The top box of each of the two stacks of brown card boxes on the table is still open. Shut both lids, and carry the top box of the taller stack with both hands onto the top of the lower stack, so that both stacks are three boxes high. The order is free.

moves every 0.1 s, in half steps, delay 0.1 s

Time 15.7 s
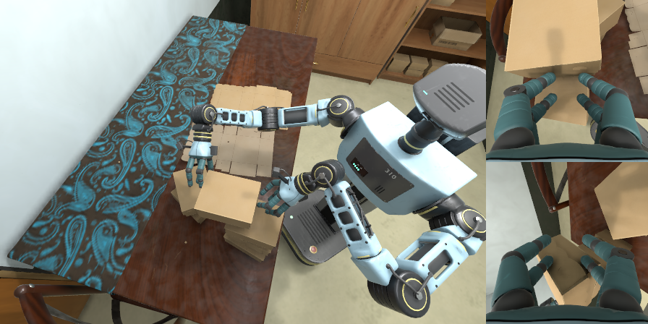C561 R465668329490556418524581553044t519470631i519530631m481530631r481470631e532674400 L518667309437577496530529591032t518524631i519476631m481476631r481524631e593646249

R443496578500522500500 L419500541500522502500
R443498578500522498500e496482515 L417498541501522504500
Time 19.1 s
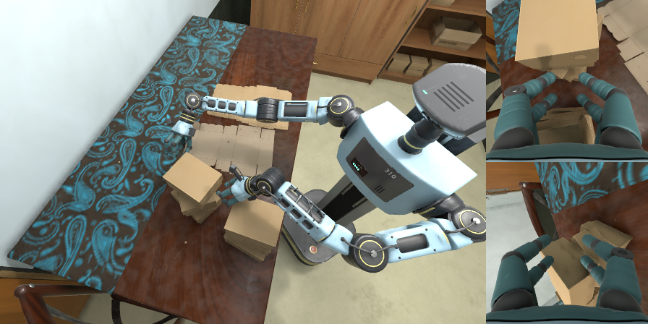C561 R437687367466557425539581543044t519470631i519530631m481530631r481470631e532669407 L491686322438577515555529579032t519524631i519476631m481476631r481524631e586655267

R522432539t500490500i500510500m500510500r500490500 L537426492t500510500i500490500m500490500r500510500e506468475
R522438535 L533430493e505466479
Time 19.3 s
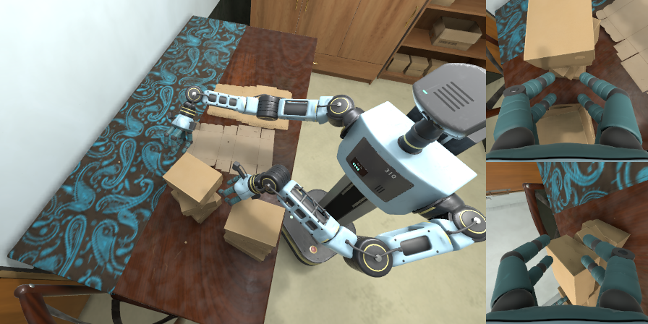C561 R439680371466557425539581543057t519463631i519536631m481536631r481464631e533668410 L495679322438577515555529579045t519531631i519470631m481470631r481530631e586653265

R518450528m500506500r500494500 L525444494m500494500
R515460520 L519458495
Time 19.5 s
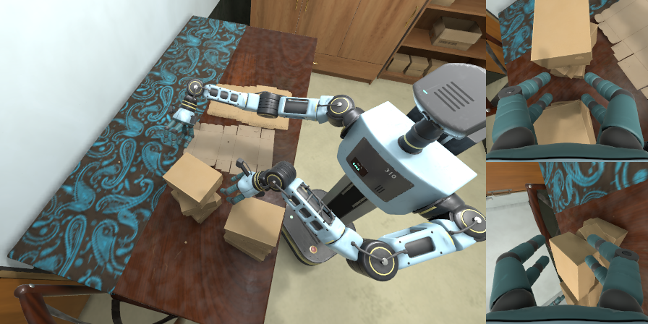C561 R440677373466557425539581543062t519460631i519539631m481539631r481461631e533667412 L496675321438577515555529579050t519534631i519467631m481467631r481533631e587650263

R510474513 L512474496
Ri500501500 L508486499
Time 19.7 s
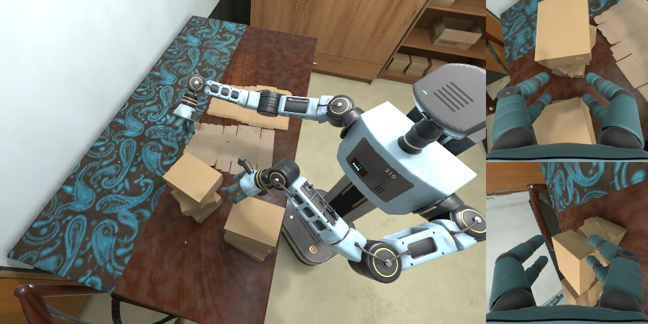C561 R441675374466557425539581543063t519460631i519539631m481540631r481460631e533666413 L497672321438577515555529579051t519534631i519466631m481466631r481534631e587649263

L506494499
hold
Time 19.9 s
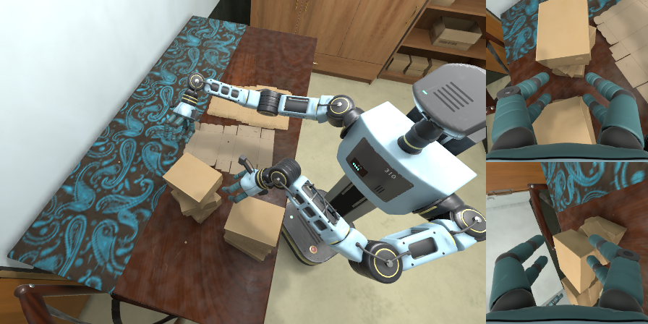C561 R441674374466557425539581543063t519460631i519539631m481540631r481460631e533666413 L497672321438577515555529579051t519534631i519466631m481466631r481534631e587648262

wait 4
R506498497
hold
hold
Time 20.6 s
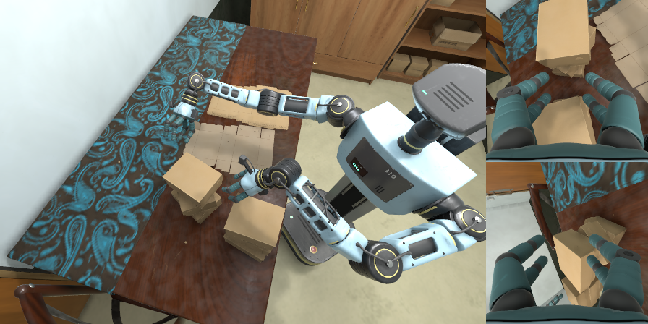C561 R441674374466557425539581543064t519460631i519540631m481540631r481460631e533666413 L497672321438577515555529579051t519534631i519466631m481466631r481534631e587648262

hold
hold
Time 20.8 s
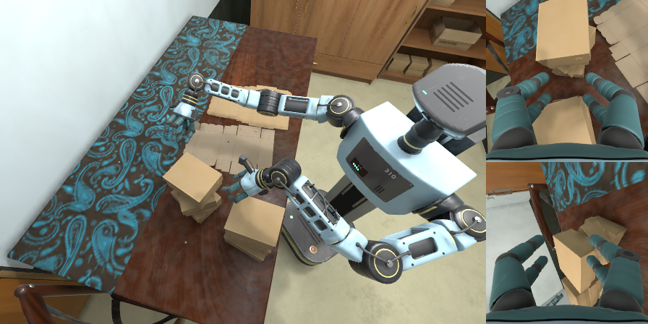C561 R441674374466557425539581543064t519460631i519540631m481540631r481460631e533666413 L497672321438577515555529579051t519534631i519466631m481466631r481534631e587648262

hold
hold
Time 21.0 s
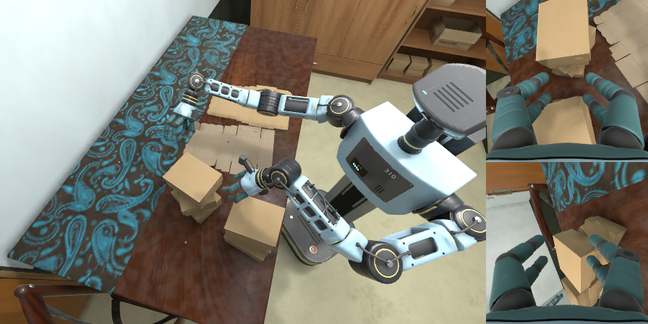C561 R441674374466557425539581543064t519460631i519540631m481540631r481460631e533666413 L497672321438577515555529579051t519534631i519466631m481466631r481534631e587648262

hold
hold
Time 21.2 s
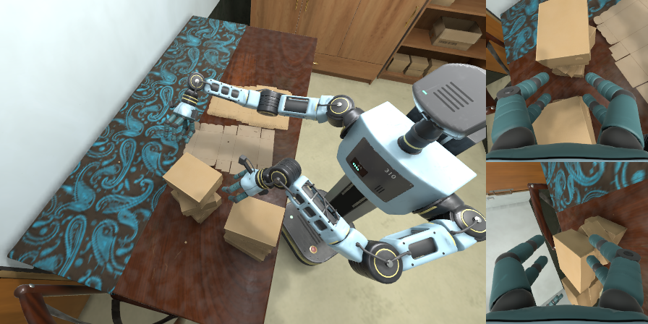C561 R441674374466557425539581543064t519460631i519540631m481540631r481460631e533666413 L497672321438577515555529579051t519534631i519466631m481466631r481534631e587648262

hold
hold
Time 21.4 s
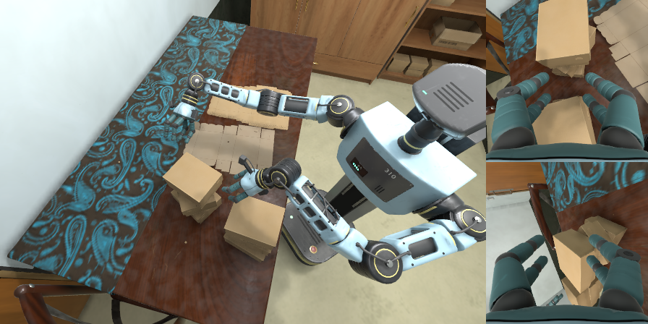C561 R441674374466557425539581543064t519460631i519540631m481540631r481460631e533666413 L497672321438577515555529579051t519534631i519466631m481466631r481534631e587648262

done
